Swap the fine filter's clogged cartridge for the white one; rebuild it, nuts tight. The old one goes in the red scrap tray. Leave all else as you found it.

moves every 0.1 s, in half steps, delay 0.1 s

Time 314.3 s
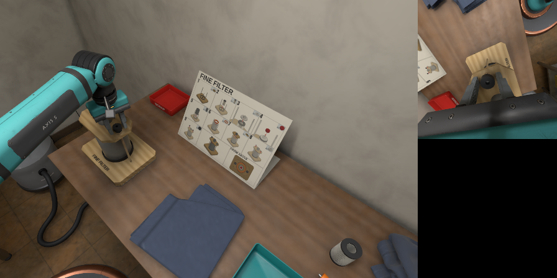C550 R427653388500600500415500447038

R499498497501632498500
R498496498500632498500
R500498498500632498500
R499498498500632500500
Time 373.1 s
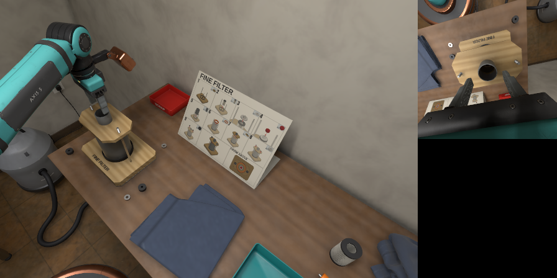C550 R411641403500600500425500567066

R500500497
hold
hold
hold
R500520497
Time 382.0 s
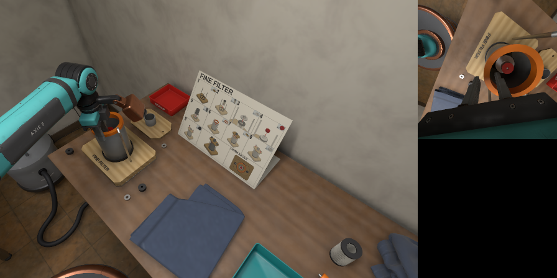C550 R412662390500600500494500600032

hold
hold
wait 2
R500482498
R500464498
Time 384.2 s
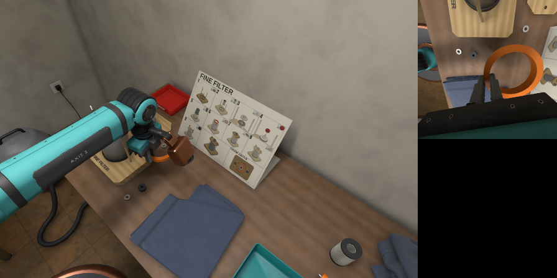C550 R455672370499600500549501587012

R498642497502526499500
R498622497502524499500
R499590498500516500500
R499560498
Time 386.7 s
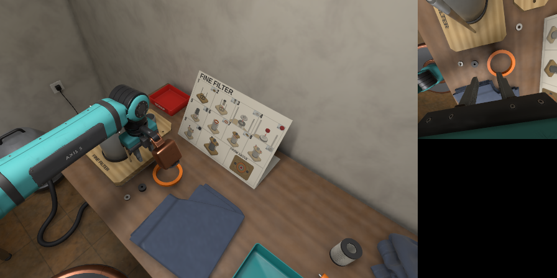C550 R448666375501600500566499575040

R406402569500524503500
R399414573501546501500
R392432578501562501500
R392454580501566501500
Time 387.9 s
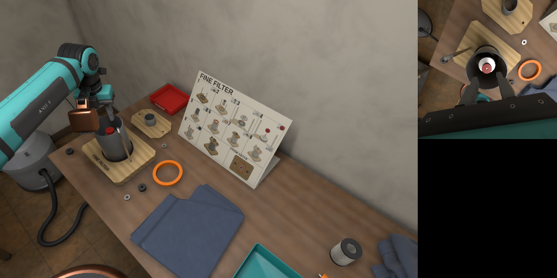C550 R411656403500600499600500510040

hold
hold
hold
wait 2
R500516496
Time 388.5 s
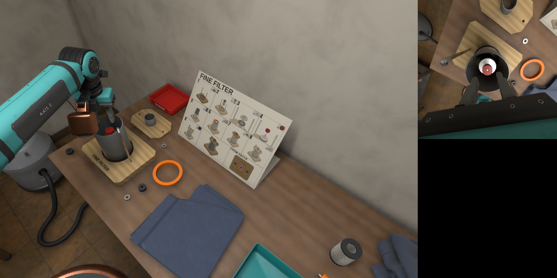C550 R411658403500600500600500507040

R500536496
R500556496
R500564498
R500558498
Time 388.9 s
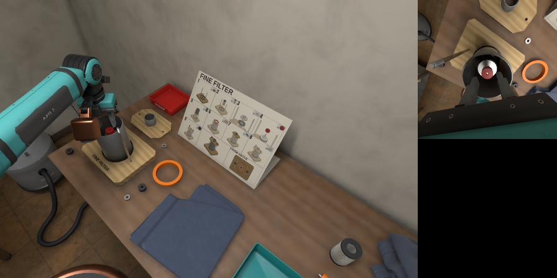C550 R411665403500600500600500507040

R500546498
R500524498
hold
hold
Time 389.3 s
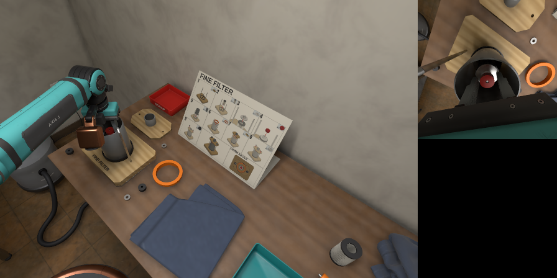C550 R411673403500600500600500507040

hold
R500498498500500500460
hold
hold
hold
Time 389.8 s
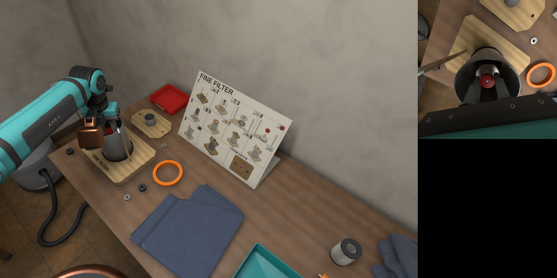C550 R411673403500600500600500507029

R500498498500476500500
R500498498500432500500
R500498498500390500500
R501498496500370500500
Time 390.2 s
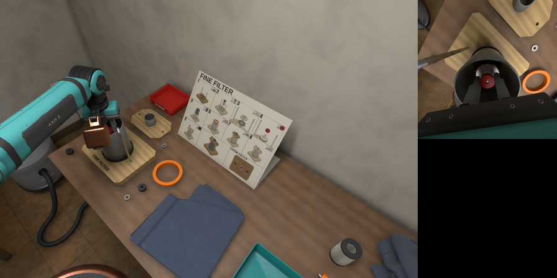C550 R411673403500600500595500531029

R502498496500368500500
R501498496501366498500
R500498497501366499500
R501498497500366500500
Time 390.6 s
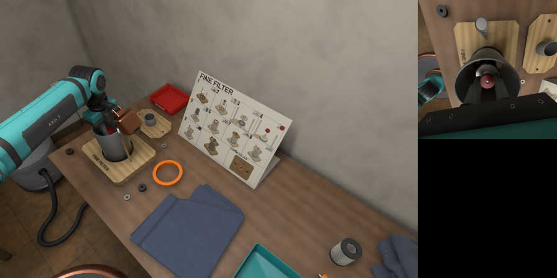C550 R411673403500600500541500591027

R501498497500368500500
R502498498502368500500
R500498498502368500500
R501498498502368501500
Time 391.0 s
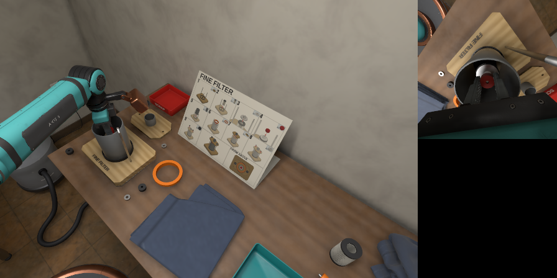C550 R411673403500600500460500592027

R501498498502366501500
R501498499501368501500
R500498497501368502500
R501498497501368502500
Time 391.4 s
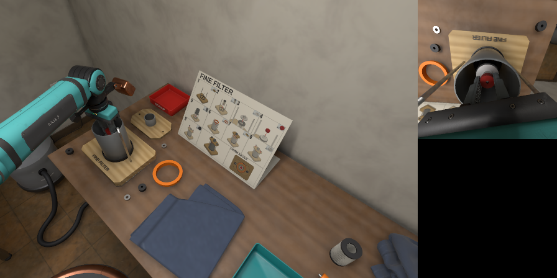C550 R411673403500600500405500532027

R500498498500366502500
R500498498500368502500
R500498498500368502500
R501498498499368502500
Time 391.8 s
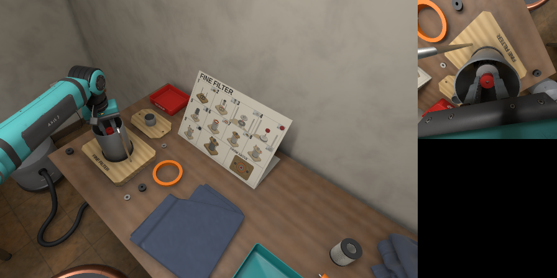C550 R411673403500600500413500451027

R500498497499368502500
R500498497499368501500
R499498498498368501500
R499498498498366501500
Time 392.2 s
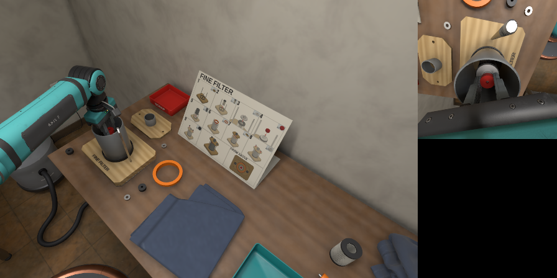C550 R411673403500600500478500402027

R500498498498368500500
R500498498498384500500
R499498497500428500500
R499498497
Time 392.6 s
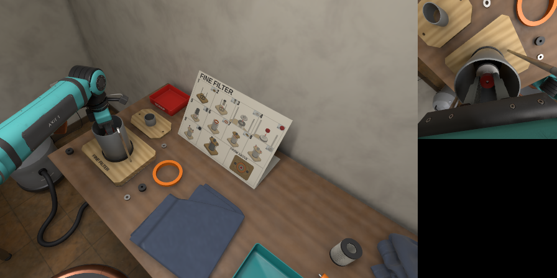C550 R411673403500600500553500415027

hold
hold
R500498497500546500511
R500498497500592500500
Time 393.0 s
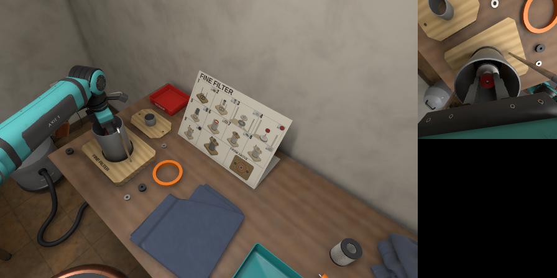C550 R411673403500600500558500418027

R499498497500628500500
R501498498500632500500
R500498498500632500500
R500498498500632500500
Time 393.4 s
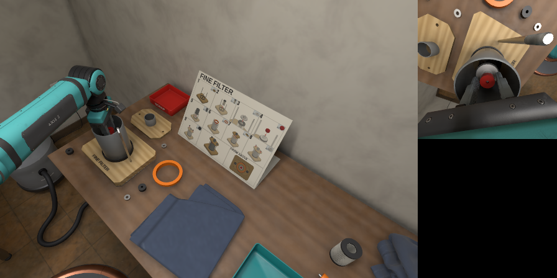C550 R411673403500600500486500401038

R499496496500634500500
R501496497502632499500
R500496497503632500500
R500498497503632500500
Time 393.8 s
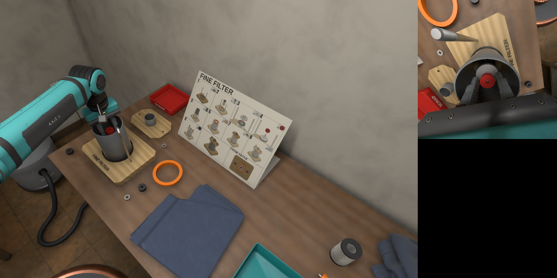C550 R411673403500600499417500444038

R499498497500632500500
R501498498500632500500
R500498498500632498500
R500498498500632498500
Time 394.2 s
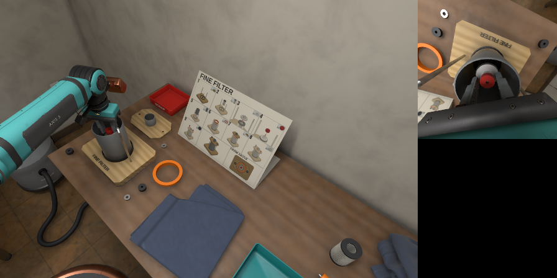C550 R411673403499600500403499524038

R499498498499632498500
R501498497500632500500
R500498497501632499500
R499496497501632498500
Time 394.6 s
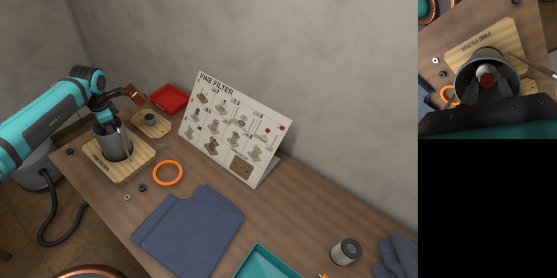C550 R411673403500600500453500588038

R499496497500632500500
R500498498498632500500
R500498498498632500500
R500498498498632500500
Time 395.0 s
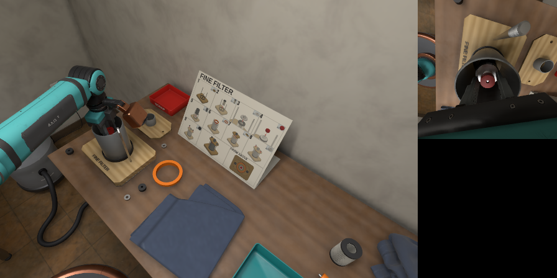C550 R411673403500600500534500594038

R499498498500632500500
R500498497500634500500
R501498498500630500500
R501496498500596500500
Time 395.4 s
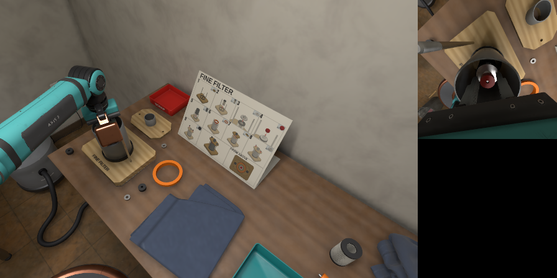C550 R411673403500600500593500538038

hold
hold
R500498498500500502500
hold
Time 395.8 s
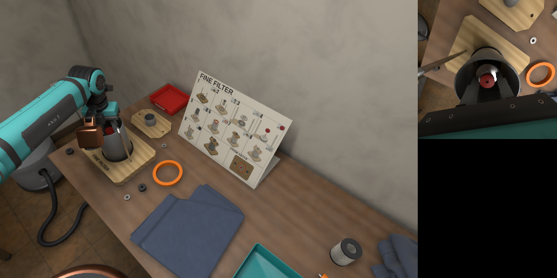C550 R411673403500600500600500507038

hold
R500498498500454500462
R500498498500408500500
R500498498500372500500
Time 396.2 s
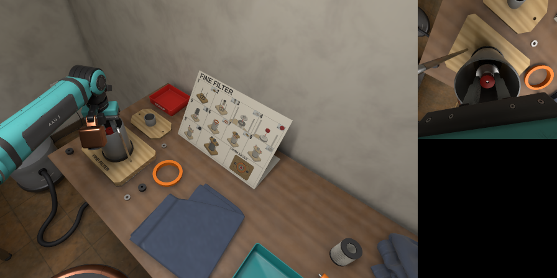C550 R411673403500600500598500521029

R501498498500366500500
R499498497500366500500
R500498497500368500500
R500498497500368500500
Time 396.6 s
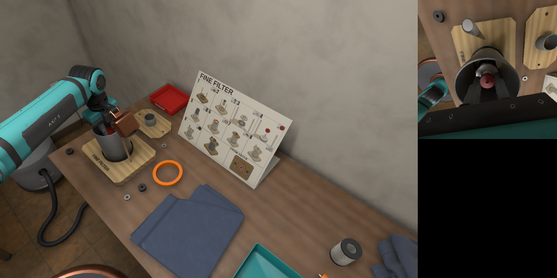C550 R411673403500600500550500587028

R501498497500368500500
R502498498500368500500
R500498498500368500500
R500498498500368500500
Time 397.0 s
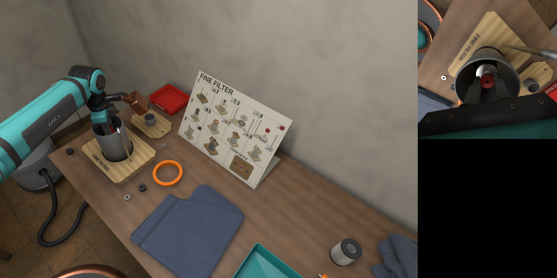C550 R411673403500600500470500595028

R501498498500368500500
R500498497500368500500
R500498497500368500500
R501498497500366500500
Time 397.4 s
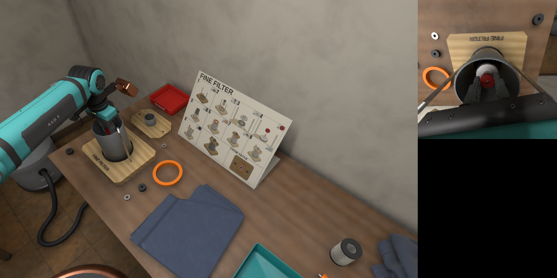C550 R411673403500600500409500541028

R501498497500366500500
R500498498500368502500
R500498498500368502500
R501498498500368500500
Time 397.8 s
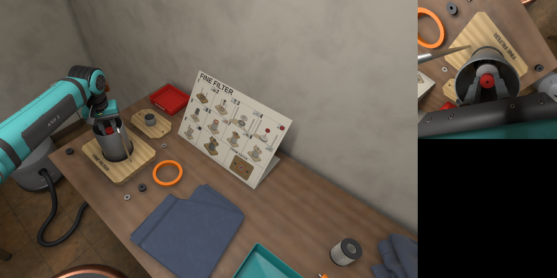C550 R411672403500600500408500460028

R499498497500368500500
R500498497500368500500
R500498497500368500500
R501498497498368501500
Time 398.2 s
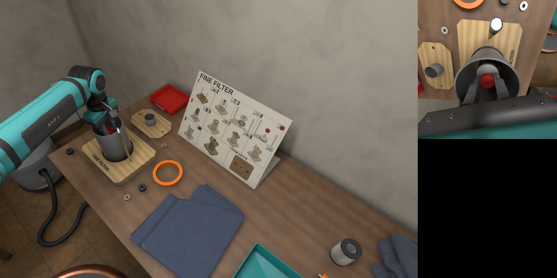C550 R411672403500600500468500405028

R500498498498368500500
R500498498500370500500
R500498498500404500500
R501498498500450500500
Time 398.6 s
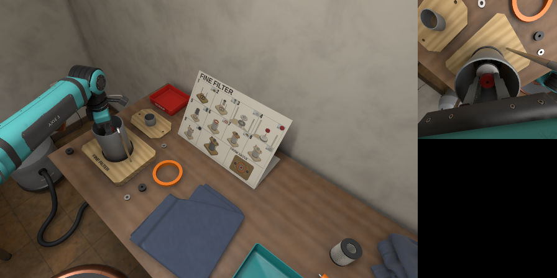C550 R411672403500600500548500412028

hold
R500498497
hold
R500498497500502500510
R500498497500538500500
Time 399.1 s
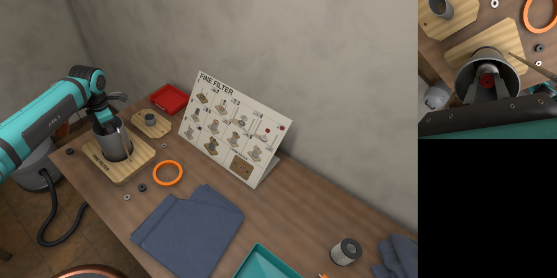C550 R411672403500600500558500419028

R500498497500582500500
R499498497500618500500
R501498498500630500500
R500498498500634500500
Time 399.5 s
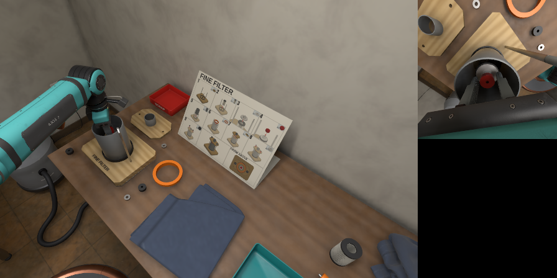C550 R411672403500600500522500402038

R500498498500634500500
R500496498502634500500
R501496497502632499500
R500496497502632499500
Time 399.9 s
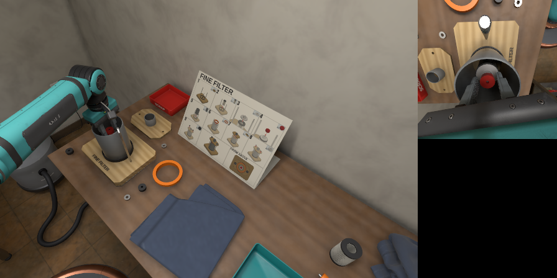C550 R411673403500600499441499419038

R500498497500632500500
R499498497500632500500
R501498498503632499500
R500498498502632498500
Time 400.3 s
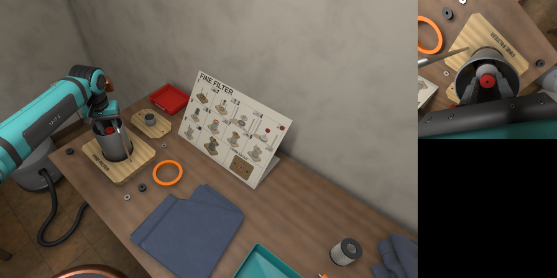C550 R411672403500600499401499489038

R500498496502632498500
R499498498500632500500
R501498497500632500500
R500496497500632500500
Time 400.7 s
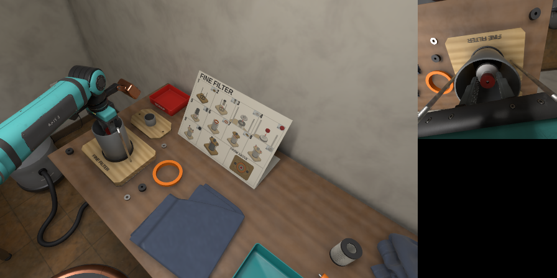C550 R411673403500600500425500566038

R500496497498632499500
R499496497498632499500
R500498500498632500500
R500498498500632500500
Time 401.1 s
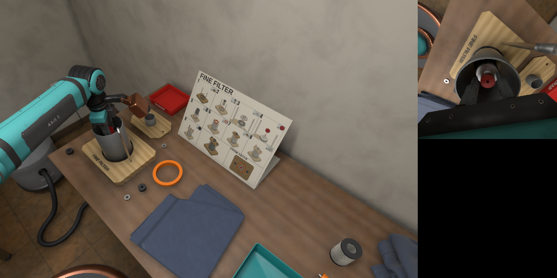C550 R411672403500600500499500600038

R500498498500632500500
R499498498500632500500
R500498497500632500500
R500498497500632500500
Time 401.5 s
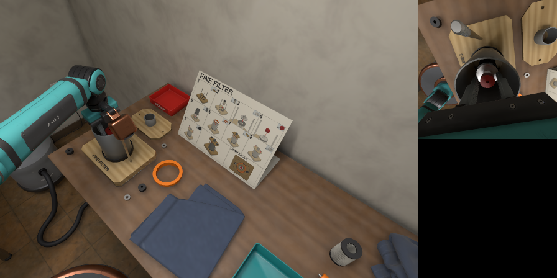C550 R411672403500600500573500568038

R499498497499604502500
R501498498499558502500
hold
R500498498500502500500
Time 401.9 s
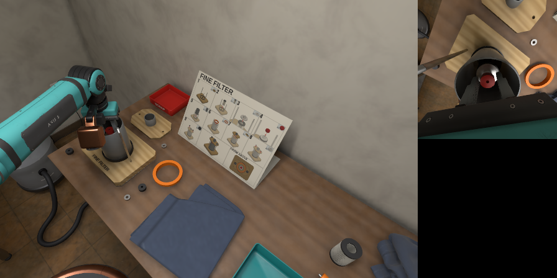C550 R411673403500600500600500508038

hold
hold
R500496498500492500461
R500496498500454500500
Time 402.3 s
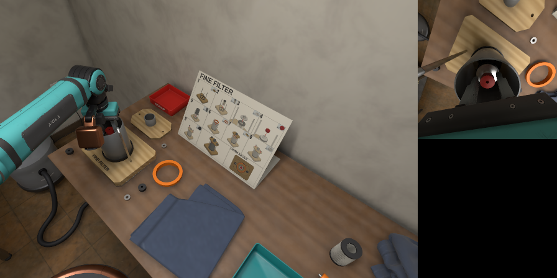C550 R411673403500600500600500507038

R500496498500408500500
R500496498500376500500
R501496498500368500500
R501496498500368500500
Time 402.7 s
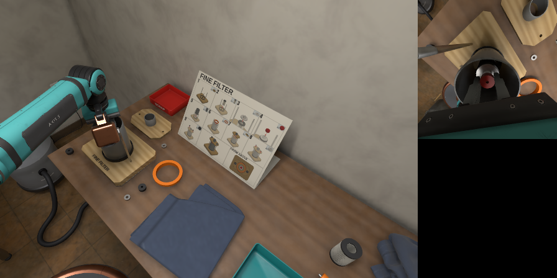C550 R411673403500600500587500550028

R500496497500368500500
R500496497500368500500
R501496497500368500500
R500496498500368500500
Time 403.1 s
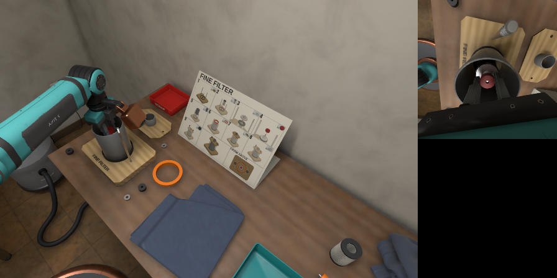C550 R411672403500600500521500598028

R500496498500368500500
R500498498500366500500
R501496498500366500500
R500496497500368500500
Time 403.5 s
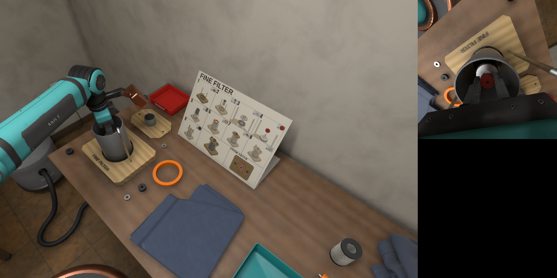C550 R411672403500600500442500581028

R500496497500368500500
R501496497500368500500
R501496497500368500500
R500496498500368500500
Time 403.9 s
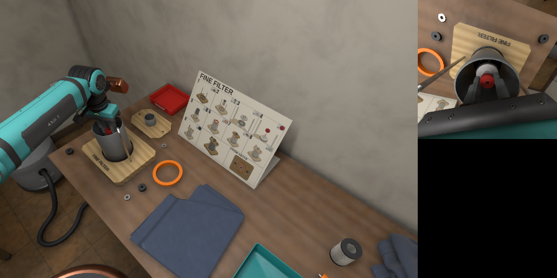C550 R411672403500600500401500511028

R500496498500368500500
R501496498500368500500
R499496497500368500500
R500496497500368500500
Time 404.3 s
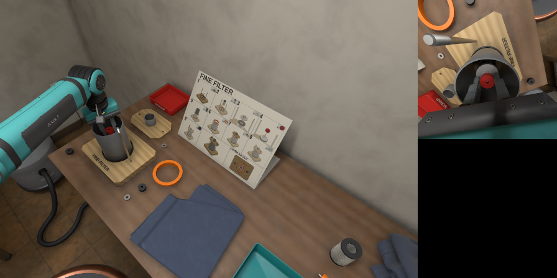C550 R411672403500600500425500434028

R500496497500366500500
R501496497500366500500
R500496498500368500500
R500496498500372500500
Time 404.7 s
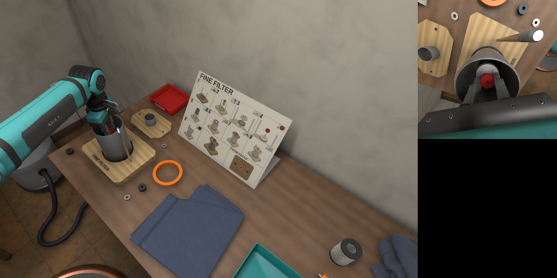C550 R411672403500600500499500400028

R500498498500406500500
R501498498500450500500
hold
hold
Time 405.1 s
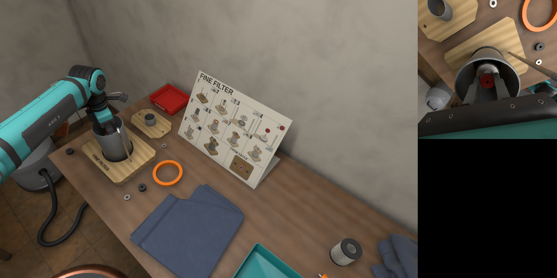C550 R411672403500600500558500418028

hold
R500498497500546500510
R500498497500592500500
R499498497500628500500
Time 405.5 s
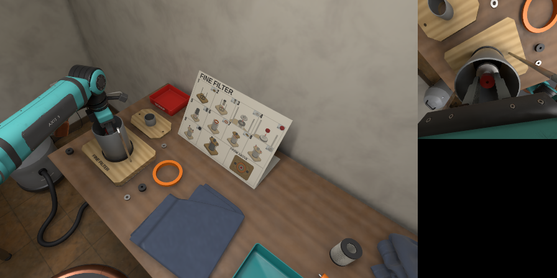C550 R411672403500600500554500416039

R501496498500632500500
R500496498500632500500
R500496498500632500500
R499498496502634500500
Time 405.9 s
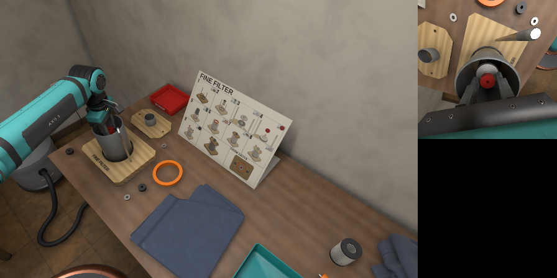C550 R411672403500600499476499403038

R501498497502634499500
R500498497502632499500
R500498497501632498500
R499498497501632498500
